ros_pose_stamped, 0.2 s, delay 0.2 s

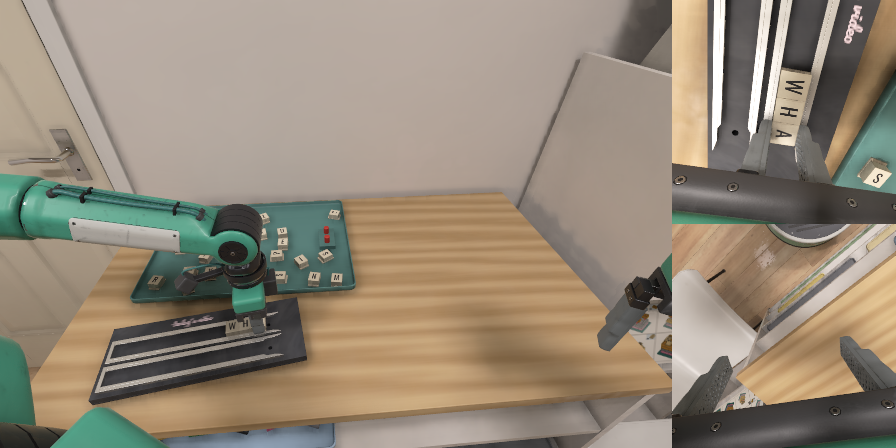R 454 -212 230, 0 0 -100, 0 100 0, 110. L 410 328 39, 0 0 -100, 79 61 0, 25. Base. Head 25 38. Camera 133 37 556, 72 33 -61, 42 -91 0
right_pose: {position: {x: 0.4542, y: -0.2117, z: 0.2304}, orientation: {x: 0.000, y: -1.000, z: 0.000, w: 0.001}}
right_gripper: {position: 0.1100}
left_pose: {position: {x: 0.4105, y: 0.3281, z: 0.0393}, orientation: {x: 0.440, y: 0.898, z: 0.001, w: 0.002}}
left_gripper: {position: 0.0247}
base: {forward: 0.0000, left: 0.0000, turn_left: 0.000}
head: {pan: 0.435, tilt: 0.655}

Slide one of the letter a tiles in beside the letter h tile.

right_pose: {position: {x: 0.4539, y: -0.2116, z: 0.2307}, orientation: {x: 0.000, y: -1.000, z: 0.000, w: 0.001}}
left_pose: {position: {x: 0.4104, y: 0.3281, z: 0.0394}, orientation: {x: 0.440, y: 0.898, z: 0.001, w: 0.001}}
left_gripper: {position: 0.0347}
head: {pan: 0.433, tilt: 0.655}
